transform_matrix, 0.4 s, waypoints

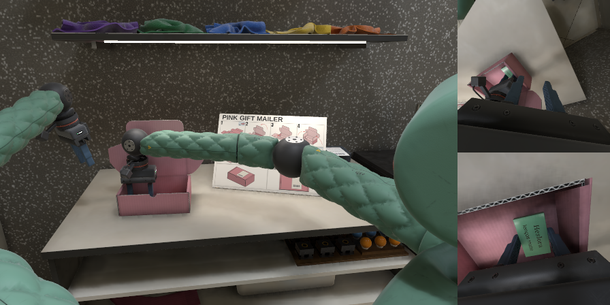R 944 197 19, 0 0 -100, 35 94 0, 54. L 969 349 181, 9 -25 -96, 91 42 -2, 40. Base. Camera -30 325 505, 86 -41 -32, -43 -90 0
right matrix: -0.937 0.351 -0.002 0.944 0.351 0.937 0.004 0.197 0.003 0.003 -1.000 0.019; gripper: 0.054
left matrix: -0.414 0.905 0.092 0.969 0.870 0.424 -0.253 0.349 -0.268 -0.025 -0.963 0.181; gripper: 0.040
base: 0.000 0.000 0.000

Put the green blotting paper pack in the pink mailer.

right matrix: -0.937 0.350 -0.003 0.943 0.350 0.937 0.004 0.197 0.004 0.003 -1.000 0.020; gripper: 0.069
left matrix: -0.414 0.906 0.092 0.969 0.870 0.424 -0.253 0.349 -0.268 -0.024 -0.963 0.181
